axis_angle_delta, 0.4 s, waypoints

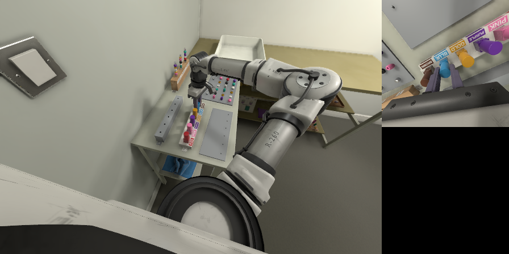R 745 125 76, 0 0 -100, -96 30 0, 23. Camera 242 20 543, 59 16 -79, 27 -96 0

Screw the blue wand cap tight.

position: 0.0 -0.1 0.0; rotation: 0.00 0.00 -1.00 0.5; gripper: 3.8
